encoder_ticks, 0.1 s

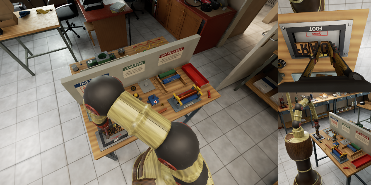R joints -53 28 37 99 1 16 32, 315 387 41, -1 0 -100, -36 93 0, 28. Torso joints 383. Base. Camera 43 192 1000, 53 -5 -84, -9 -100 0
1440,2366,2472,3176,2059,2226,2407,28,383,0,0,2048

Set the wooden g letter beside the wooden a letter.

1441,2368,2472,3174,2060,2228,2406,43,383,0,0,2048
